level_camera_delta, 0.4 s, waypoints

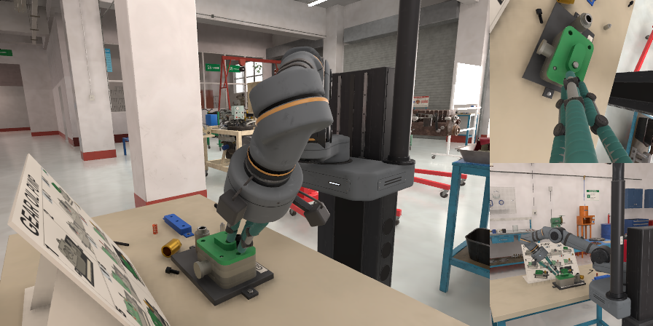R -15 235 494, -22 78 59, -27 -63 73, 16. Base. Camera 1139, -1 19 98, 100 3 0

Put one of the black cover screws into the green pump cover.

R500506502500500500494 B500500500
